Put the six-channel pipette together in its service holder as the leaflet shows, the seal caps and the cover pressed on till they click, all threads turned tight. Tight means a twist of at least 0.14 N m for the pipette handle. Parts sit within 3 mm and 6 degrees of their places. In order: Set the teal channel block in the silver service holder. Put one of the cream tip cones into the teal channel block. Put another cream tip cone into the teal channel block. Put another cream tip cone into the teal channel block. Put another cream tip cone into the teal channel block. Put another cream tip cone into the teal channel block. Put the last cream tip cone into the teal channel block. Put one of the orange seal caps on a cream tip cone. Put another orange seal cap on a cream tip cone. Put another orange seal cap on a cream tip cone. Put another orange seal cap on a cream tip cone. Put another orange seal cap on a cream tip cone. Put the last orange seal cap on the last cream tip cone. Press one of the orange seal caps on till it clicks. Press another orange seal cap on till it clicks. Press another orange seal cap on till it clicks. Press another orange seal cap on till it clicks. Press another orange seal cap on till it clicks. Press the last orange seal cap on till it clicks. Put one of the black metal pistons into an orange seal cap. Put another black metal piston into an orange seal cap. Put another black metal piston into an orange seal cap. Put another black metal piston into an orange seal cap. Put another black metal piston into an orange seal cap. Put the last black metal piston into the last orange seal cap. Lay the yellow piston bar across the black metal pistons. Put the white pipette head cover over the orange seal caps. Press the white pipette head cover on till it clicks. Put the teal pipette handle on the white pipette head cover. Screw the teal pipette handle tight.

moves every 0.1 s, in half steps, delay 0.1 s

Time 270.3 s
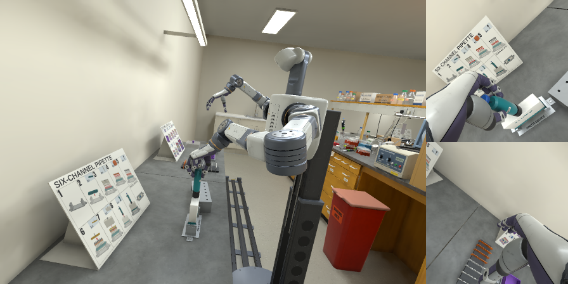C513 R509530608500600500400500500096t515488623i521606624m504606625r487607622l472604602e600514646 L493586459501600499599499485022t514472624i524435625m506435625r490457556l478458551e545534377

hold
L498502500500542498500
L500504500500584498500e544464470
L500504498500598500500e538450473
L500502498502592500500e517448487
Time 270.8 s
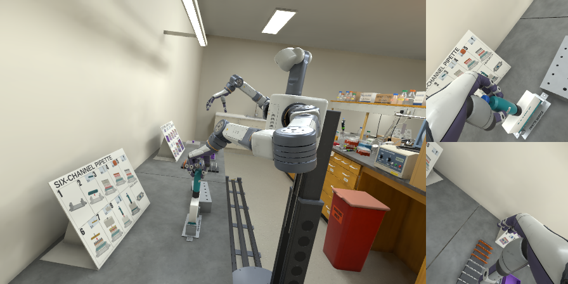C513 R509530608500600500400500500096t515488623i521606624m504606625r487607622l472604602e600514646 L493586459501600498587498452022t514472624i524435625m506435625r490457556l478458551e549530374

L498502500502584500500
L496502500502582500500
L498502500502584500500
L498502500502586500500
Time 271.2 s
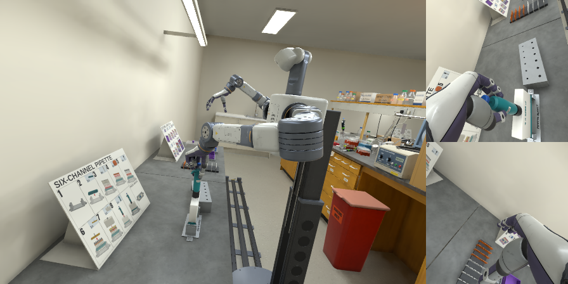C513 R509530608500600500400500500096t515488623i521606624m504606625r487607622l472604602e600514646 L492586459500600498546498411022t515472624i524435625m506435625r490457556l478458551e550523373

L498502500500594500500
L498504500500604500500e441510535
L500502502500612500500
L500502502500616498500
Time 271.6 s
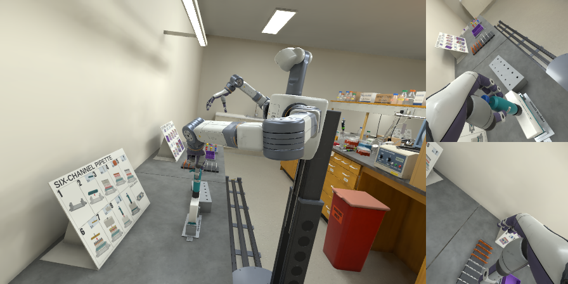C513 R509530608500600500400500500096t515488623i521606624m504606625r487607622l472604602e599514646 L492586459498600499481498402022t515472624i524435625m506435625r490457556l478458551e542525377

L500502502500616498500e419508567
L500502502500618498500
L500502502500616500500e428490574
L500502502500616500500e434482574
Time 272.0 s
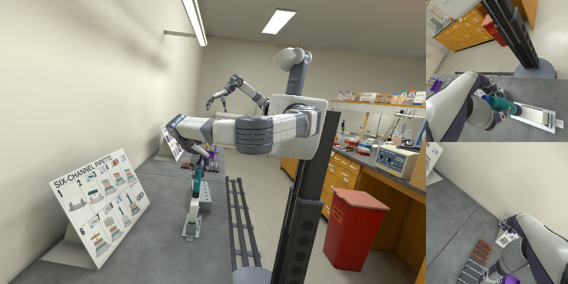C513 R509530608500600500400500500096t515488623i521606624m504606625r487607622l472604602e599514646 L492586459498600500416499445022t515472624i524435625m506435625r490457556l478458551e527527389

Re500502500 L500502502498616500500
L500502502498608500500t500489497i499506499m500504499e453484564
L498500502498568498500t500497500i500502500m500501500
L500494500t500501500i500499500m500499500
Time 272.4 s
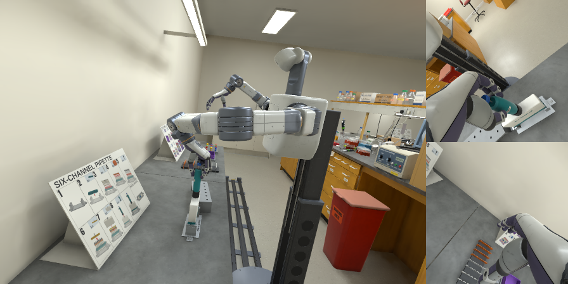C513 R509530608500600500400500500096t515488623i521606624m504606625r487607622l472604602e600514646 L492586459499600502401498516022t516472624i524434626m506435625r490457556l478458551e516523402

L500478500500500500500t499503500i500497500m500497500
L500460500500478500500t499504500i500496500m500496500
L500452500500438500500e521476464
L500456500500400500500m500498500r500501502l500501502e540482443
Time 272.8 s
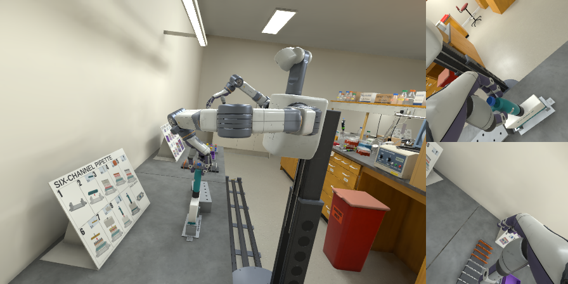C513 R509530608500600500400500500096t515488623i521606624m504606625r487607622l472604602e600513646 L492581459499600501401499511030t515476624i524431626m506432625r490457556l478458551e515521403

L500474498500382500500r500502506l500501503e553494432
L500490498500382500500m500499500r500501505l501503504e562500427
L500500498500384500500r500501503l501501505e570500428
L500500498500384500500r500502503
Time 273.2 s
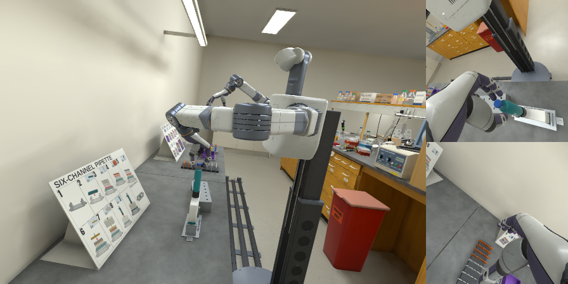C513 R509530608500600500400500500096t515488623i521606624m504606625r487607622l472604602e600514646 L492576459498600499422498437032t515477625i524430626m506430625r490459561l479461555e524519391

L500500500502384500500r500502503l500500503
L500500500502384502500r500501503e584492441
L502500500502392502500l500500502
L502500500500398502500
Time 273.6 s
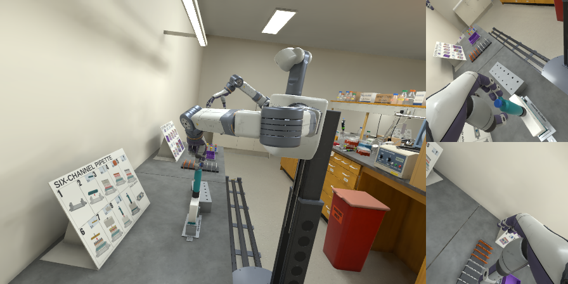C513 R509530608500600500400500500096t515488623i521606624m504606625r487607622l472604602e600514646 L492576459499600498491498400033t515477625i524430626m506430625r490461564l479461559e540519378

L500500500500406500500r500499501
L500500502502412502500e535486483
Re500500500 L500500502502418500500
Re498502500 L502500502500418500500e508510495
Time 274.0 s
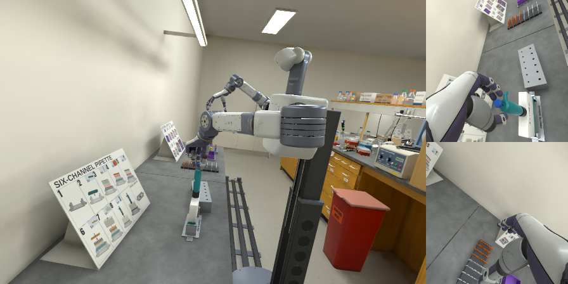C513 R509529608500600500400500500096t515488623i521606624m504606625r487607622l472604602e600513646 L492576459500600498553498415033t515477625i524430626m506430625r490460566l478461560e550516373

Re496504500 L500502500500414500500e494532502
L498504500500410502500e481548512
L498516498500400500500e456556524
L498528500500402500500t500494500i499507500m500504501
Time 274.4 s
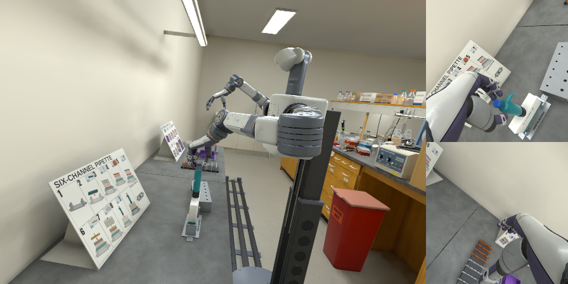C513 R509530608500600500400500500096t515488623i521606624m504606625r487607622l472604602e600514646 L493577459501600499592498460033t515477625i524430626m506430625r490460566l479461560e550521373

L498544502500438502500
L498550502t500495500i500507500m500505500
L500538498t500500499i500502500m500506500
L502520496t500498499i500503499m500502499
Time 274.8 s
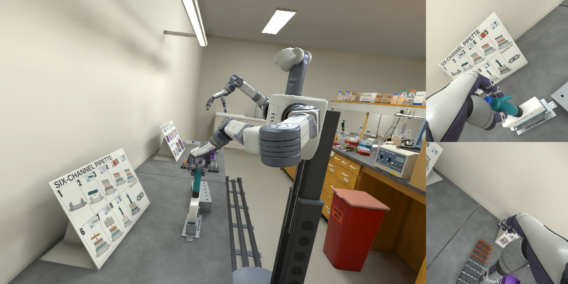C513 R509530608500600500400500500096t515488623i521606624m504606625r487607622l472604602e599514646 L492585459501600499600499495025t515474625i524435626m506434626r490460566l479461560e541530378

Lt501490498i499506498m500503498r500500499l500500499
Lt501483496i499508497m500505497r500500497l501500497
L500504498500498498500t501480495i498510497m500507497
Lr500500497l501500497
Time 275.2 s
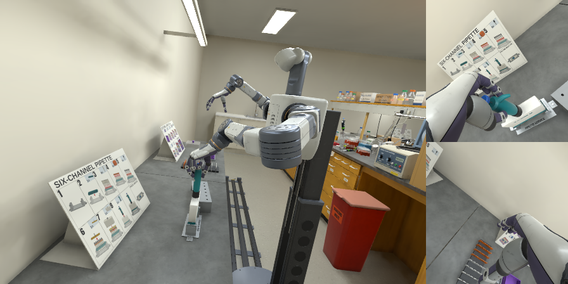C513 R509530608500600500400500500096t515488623i521606624m504606625r487607622l472604602e599514646 L492586459501600499600499496022t515473624i524436626m506435625r490460563l479461557e541531378

Lr500500497
L500504498500502498500i498511497r500500497l500500498
L500504498500534498500r500500497l500500498
L500504498498576498500e549470466
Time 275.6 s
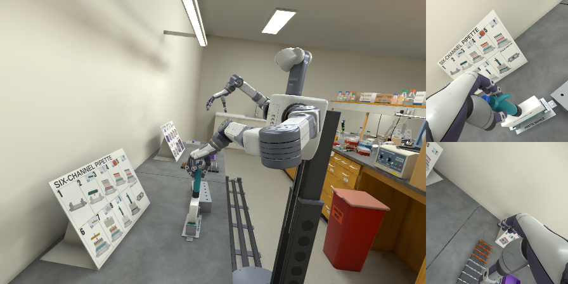C513 R509530608500600500400500500096t515488623i521606624m504606625r487607622l472604602e599514646 L492586459501600500600499494022t515473624i524436626m506435625r491460560l479461555e541531378

L502504498498598500500r500499497l500499498e548452470
L500504498500596500500e532446477
L498504498502588500500e513450489
L498504498502582500500r499499499l500499498
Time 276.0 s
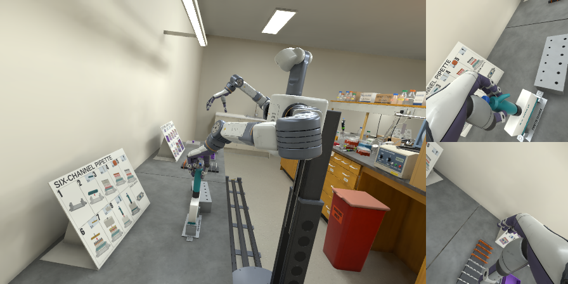C513 R509530608500600500400500500096t515488623i521606624m504606625r487607622l472604602e600514646 L493586459501600498577498436022t515473624i524436626m506435625r491459557l479460553e549523373

L498504496502578500500
L498504496500578500500
L498504498500582500500m500507498r500498499
L498504500502586498500
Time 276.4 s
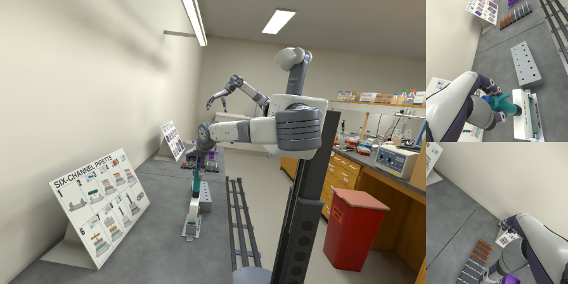C513 R509530608500600500400500500096t515488623i521606624m504606625r487607622l472604602e600513646 L493586459499600498533498406022t515473624i524436626m506435625r490458556l478459551e548519374

L496504500502592498500e444508533
L496504500500604500500
L498504500500614500500
L500504500500620498500e421512565
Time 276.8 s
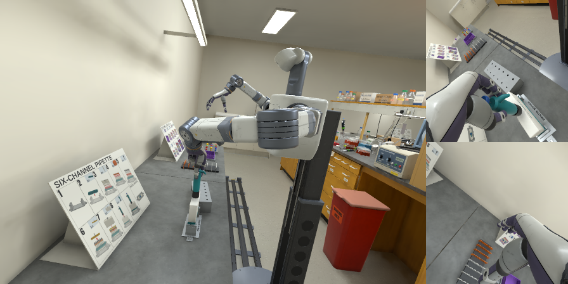C513 R509530608500600500400500500096t515488623i521606624m504606625r487607622l472604602e599514646 L492586459498600498468498405022t515473624i524436626m506435625r490457556l478459551e538520379

L498504500500620498500e418502575
L498504502500620498500
L498504502500618500500e436496573
L498504502500618500500
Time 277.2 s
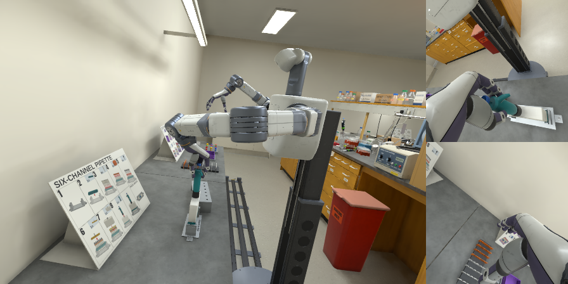C513 R509530608500600500400500500096t515488623i521606624m504606625r487607622l472604602e599514646 L493586459498600500409498459022t515473624i524436626m506435625r490457556l478459551e523522393

L498502502500606498500t500488497i499507498m500504499
L498502502500564498500t500497500i500502500m500501500
L498494502t500502500i500499500m500498500e491488513
L500476502500498500500t499503500i500497500m500496500
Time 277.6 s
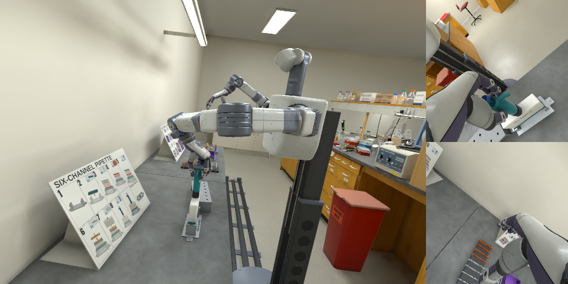C513 R509530608500600500400500500096t515488623i521606624m504606625r487607622l472604602e599514646 L492586459499600501401499516024t516474625i524435626m506435625r490457556l478459551e515521403

L500460502500476500500t499505500i499493500m500495500r500501501l500500501
L500452500502432500500i499494499r500502504l500500503
L498456500502396500500t500501500i500497499l500501503e545488438
Re502498500 L500474498502382500500r500501506l501502505e557490429
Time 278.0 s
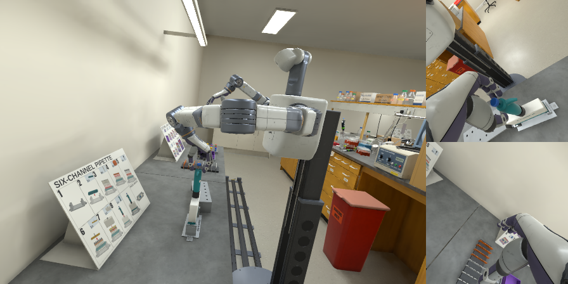C513 R509530608500600500400500500096t515488623i521606624m504606625r487607622l472604602e599514646 L492579460498600500401498486035t515479625i523428626m506430625r490459558l478459553e517518400

L500492498500384500500i500501500r500501505l500501503e565494429
L500502498500386500500t500499500r500501504l500500503e572502428
L498498500502386500500r500500502l500500502
L500500500502386500500r500500502e579496437
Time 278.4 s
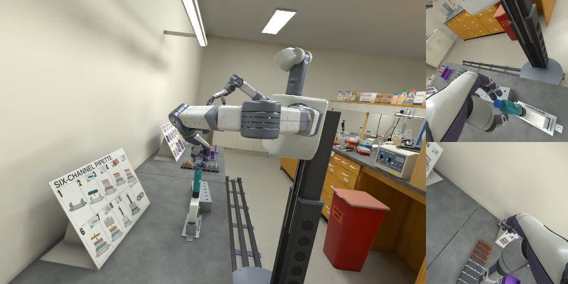C513 R509530608500600500400500500096t515488623i521606624m504606625r487607622l472604602e599514646 L492577459499600498450498414033t515477625i524429625m506429625r490460564l478460558e533517383

L502500500502388502500l501500501
L502500498500394502500l501500501
L502500500502402502500e560486467
L500498502502410502500
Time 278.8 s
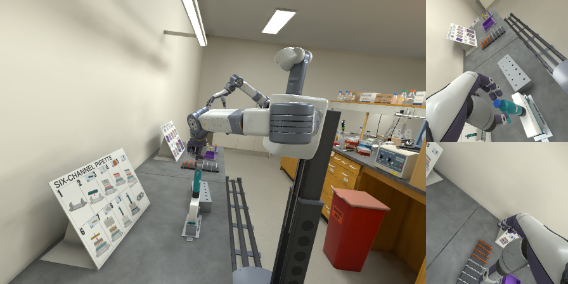C513 R509530608500600500400500500096t515488623i521606624m504606625r487607622l472604602e600513646 L492577459500600498513498401033t515477625i523429625m506429625r490460566l479460559e544516376

L498500502502416500500
L500500500500420500500
L502502500500420500500e504512500
Re500498500 L502500500500418500500e492530503
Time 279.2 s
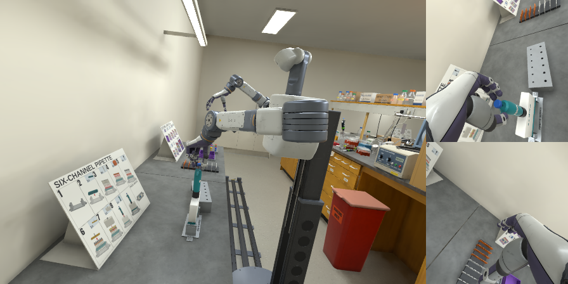C513 R509530608500600500400500500096t515488623i521606624m504606625r487607622l472604602e599514646 L492577459500600498565498424033t515477625i523429625m506429625r490460566l479460559e551514372

Re502496500 L498504500500412500500e477550510
L496514500500400500500e452552524
L498530500500404502500t500494500i500505500m500505500
L498546502500438502500
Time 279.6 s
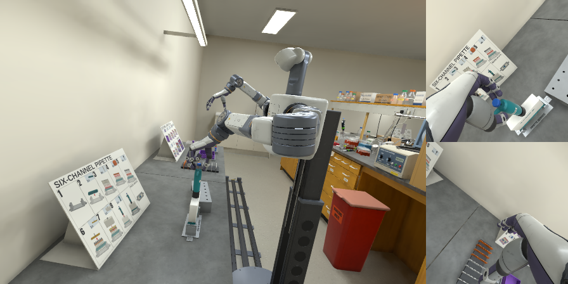C513 R509530608500600500400500500096t515488623i521606624m504606625r487607622l472604602e599514646 L493578459502600499598498478032t515477625i523429625m506430625r490460566l479460559e546522374

L498552500t499494500i500505500m500505500
L500538498t499500500i500505500m500505500
L502518498t500497499i500501500m500501499
Lt500490497i500502499m500503498r500500499
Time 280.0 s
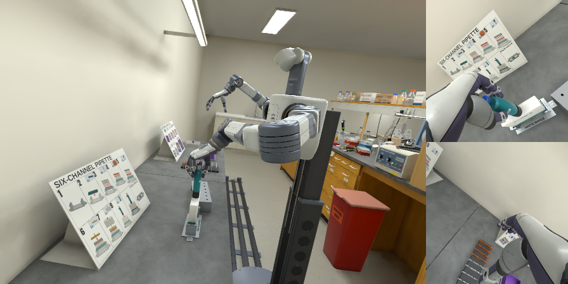C513 R509530608500600500400500500096t515488623i521606624m504606625r487607622l472604602e599514646 L492586459501600499600499496025t515475625i524435626m506435626r490460566l479460559e541528378

Lt501482495i499505498m500505497r500500497l500500497
Lt501481494i499508497m500509497
L500504498t501482495i499508498r500500497
Lr500500497l501499498
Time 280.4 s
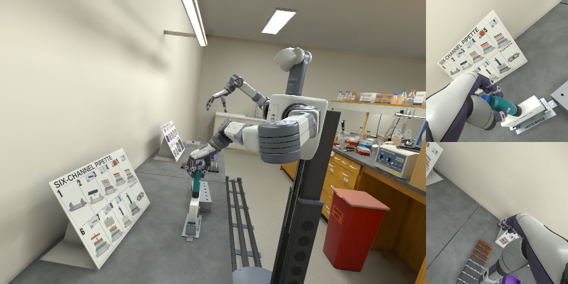C513 R509530608500600500400500500096t515488623i521606624m504606625r487607622l472604602e599514646 L492586459501600499600499496022t516472624i524435625m507434625r490460563l479460556e540528378

L500504498500530498500l501499498
L500504498500570498500r500500497l500499498
L500504498500592500500e554466468
L500504498500592500500r500499497l500500498e532450479
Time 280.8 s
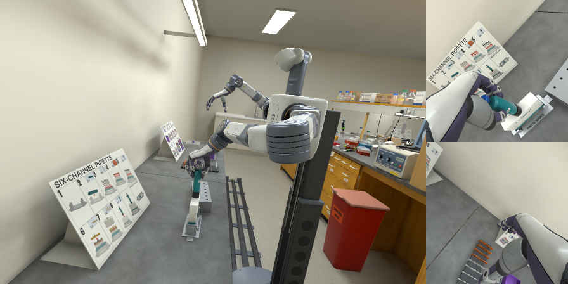C513 R509530608500600500400500500096t515488623i521606624m504606625r487607622l472604602e599514646 L493586459501600498594498467022t516472624i524435625m507434625r490460560l479459554e545526376

Re500500500 L498504498500586500500e513446491
L498504498502580498500l500499498
L498504498502578500500r499499499
L498504498502576500500
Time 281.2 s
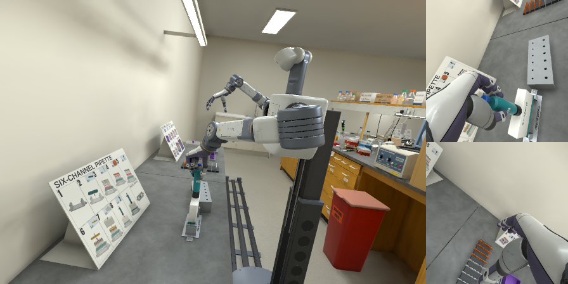C513 R509530608500600500400500500096t515488623i521606624m504606625r487607622l472604602e599514646 L493586459501600498560498420022t516472624i524435625m507434625r490459557l478459552e549517373

L498504500500580500500e471498516
L498504500500584500500r500499499
L496504500500590500500e450506530
L498504500502600498500
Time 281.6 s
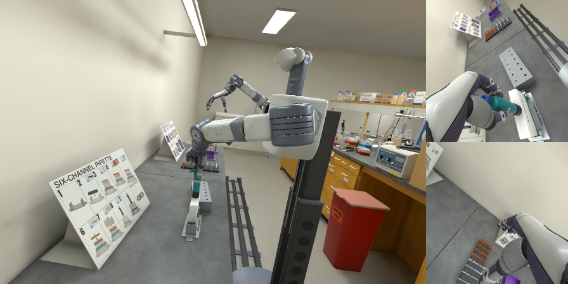C513 R509530608500600500400500500096t515488623i521606624m504606625r487607622l472604602e599515646 L492586459499600498509498400022t516472624i524435625m507434625r490458556l478458551e545517375

L498504502502608498500
L498504502500614498500e421510561
L498504502500616500500
L498504502500616500500e426498572
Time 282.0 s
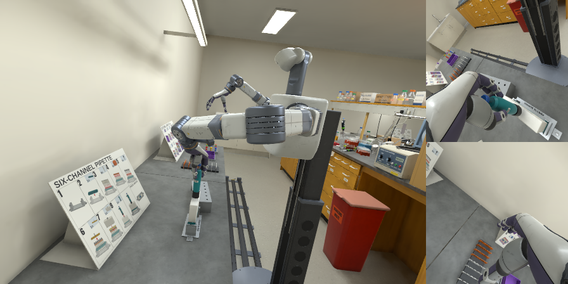C513 R509530608500600500400500500096t515488623i521606624m504606625r487607622l472604602e599514646 L492586459498600499439498420022t516472624i524435625m507434625r490458556l478458551e532519384

L500504502500616498500
L500504502500616498500e440494573
L500502502500602498500t500488497i499505498m499505498
L498500502500562500500t500497500i500501500m500501500
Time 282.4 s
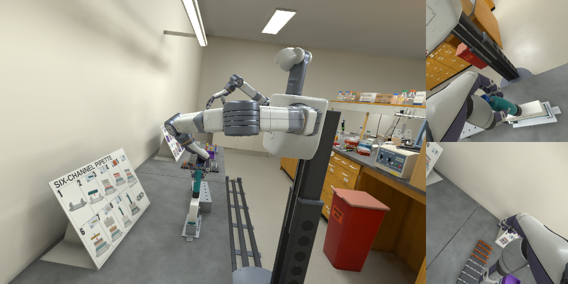C513 R509530608500600500400500500096t515488623i521606624m504606625r487607622l472604602e599514646 L493587459499600501401499487022t516472624i524435625m507435625r490458556l478458551e518519398

L498494502t500502500i500498500m500498500
L500476500500498500500t499503500i500497500m501496500
L500458500500474500500t499504500i500496500m500496500
L500450500500432500500m500498500e531476459
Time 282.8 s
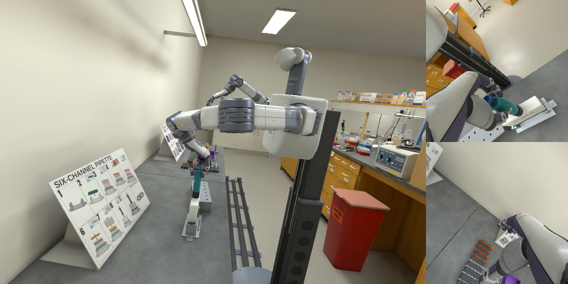C513 R509530608500600500400500500096t515488623i521606624m504606625r487607622l472604602e599514646 L492584459499600501400499501028t517475625i524432625m507431625r490458556l478458551e515518402

Re502496500 L500458502500398500500m500499500r500500503l500502502e551480438
L500476500500386500500t499501500r500501504l500501503e559492431
L500490498502388500500m500499500r500503504l501502506e569496428
Re500502500 L500500498502390500500r500501505e571502432
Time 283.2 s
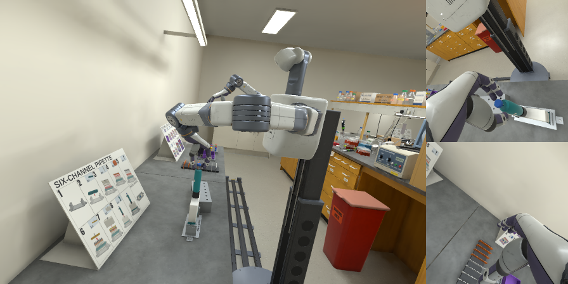C513 R509530608500600500400500500096t515488623i521606624m504606625r487607622l472604602e600514646 L492577459498600499428498431033t516477625i524430625m507430625r490459560l478460555e527514388

L500500500502392500500r500500504l500500503
L500500500500392502500r500499503l500500502e578492442
L500502500500394502500r500500502
L500498500502402502500r500500502
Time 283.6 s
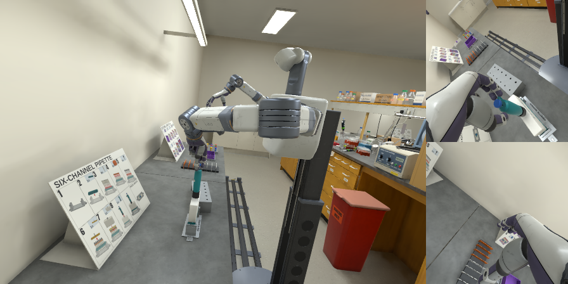C513 R509530608500600500400500500096t515488623i521606624m504606625r487607622l472604602e600514646 L492577459499600498485497401033t515477625i524430625m507429625r490459564l478460558e538514379

L500500500502410500500l501500501
L500500500502416500500r500500501e539484481
L500500500500420500500
L502500502500422500500e515506493
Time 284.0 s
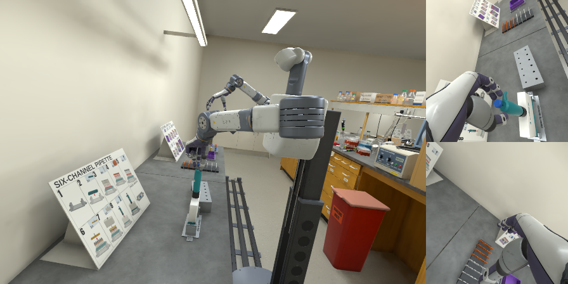C513 R509530608500600500400500500096t515488623i521606624m504606625r487607622l472604602e600514646 L492577459500600498546498411033t515477625i524430625m507429625r490459566l479461559e549512374

Re500498500 L502500502500420500500e504532496
L500500500500414500500e490548501
L498504496500408502500e471544510
L498518498500402502500
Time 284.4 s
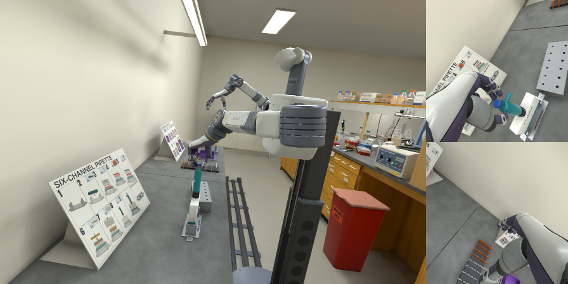C513 R509530608500600500400500500096t515488623i521606624m504606625r487607622l472604602e599514646 L493577459501600498587498450033t515477625i524430625m507429625r490459566l479461559e550516373

L496530500500414502500t500494500i500505500m500505500
L496548502500448500500
L498552502t500494500i500505500m500505500
L502536498t499500500i500505500m500505500
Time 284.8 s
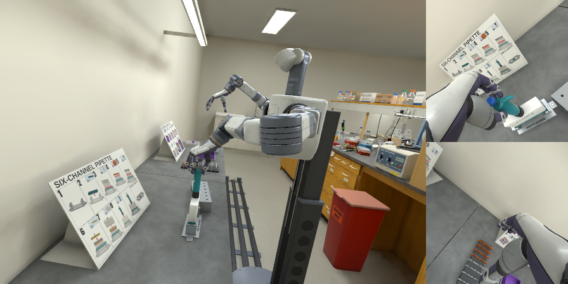C513 R509530608500600500400500500096t515488623i521606624m504606625r487607622l472604602e599515646 L492584459501600500600499496025t515473625i524434625m507433625r490459566l479461560e541523378

L502516498t500494498i499502499m500502499
Lt501486496i499504498m499504498r500500498l500500498
Lt501480494i498506498m499506497r500500497
Li499508498r500500497l500500497
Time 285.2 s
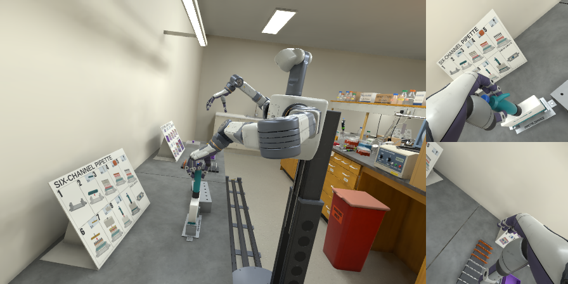C513 R509530608500600500400500500096t515488623i521606624m504606625r487607622l472604602e599514646 L493587459501600499600499496023t515472624i524434625m506434625r490459565l479461558e540525378

Lr500500497
L500502498500502500500i499508498m500508497r500500497l501499498
L500502498500534500500r500500497l501499498
L500502498500576500500e552476470
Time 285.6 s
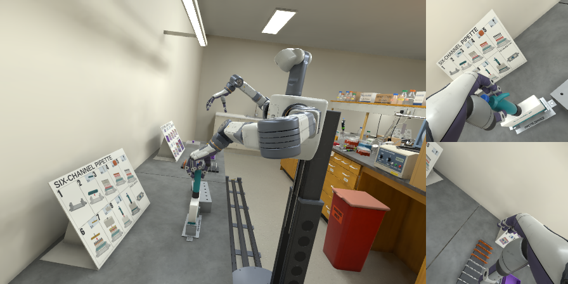C513 R509530608500600500400500500096t515488623i521606624m504606625r487607622l472604602e599514646 L493587459501600499600499493022t515472624i524435625m506434625r490460561l479460555e540525378

L500502498500596500500m500507498r500500497l500500498
L500502498500594500500e534468479
Re500504500 L498502500502586500500r500499497l500500498e513460493
L496502500502580500500
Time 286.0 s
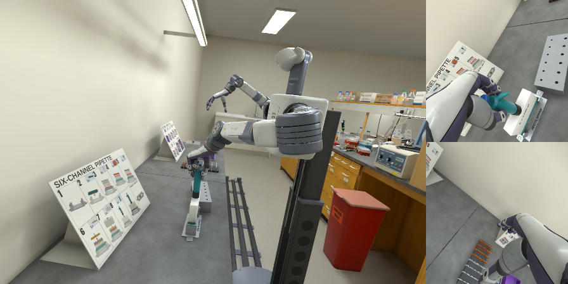C513 R509530608500600500400500500096t515488623i521606624m504606625r487607622l472604602e600514646 L493587459501600498578498437022t516471624i524435625m506434625r490460558l479460553e549520373

L496502500502576500500
L498502500500576500500r499499499l500499499
L500502500500580500500
L500502500500584500500e464508521
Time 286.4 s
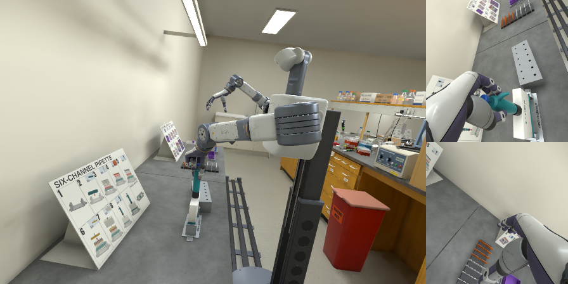C513 R509530608500600500400500500096t515488623i521606624m504606625r487607622l472604602e599514646 L492587459500600498535498406022t516472624i524435625m506434625r490458556l478459552e547516374

Re500500500 L498502502502592498500
L498502502500604498500
L498502502500612498500
L500502502500618500500e421510565
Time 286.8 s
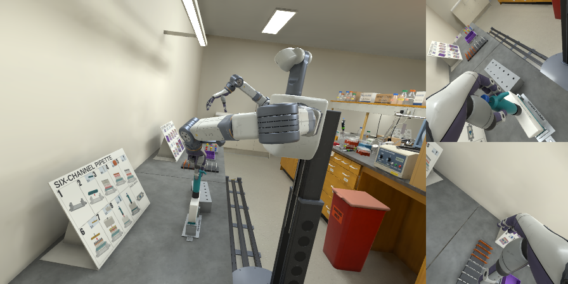C513 R509530608500600500400500500096t515488623i521606624m504606625r487607622l472604602e599514646 L492587459498600498461498408022t516472624i524435625m506434625r490458556l478459551e534518382

L500502502502620500500
L500502502500620500500t499484496r500499500e426500576
L500502504498618498500
L500502502498618500500e440492577
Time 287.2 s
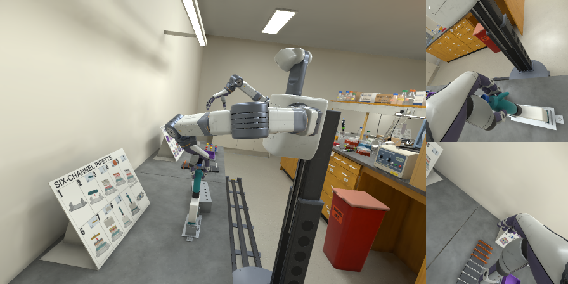C513 R509530608500600500400500500096t515488623i521606624m504606625r487607622l472604602e599514646 L492587459498600501410498457022t516472624i524435625m506434625r490458556l478459551e523519392

L500502502500612500500t499487496i499506498m500505498
L500500502498574500500t500496499i500502500m500502500
L500496502t500501500i500499500m500499500
L500478500500500500500t500503500i500497500m500497500
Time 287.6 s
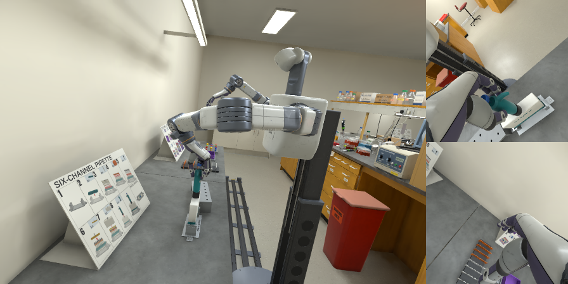C513 R509530608500600500400500500096t515488623i521606624m504606625r487607622l472604602e599514646 L492587459498600501402498518024t516473624i525434625m506434625r490457556l478459551e514518404

L500462500500480500500t499503500i500496500m500496500
L500452500500440500500e522478468
L500456500500402500500t500502500r500501502l500501501e540478447
Re498502500 L500470498500384500500t499502500i499499500r500503504l501503503e555486431
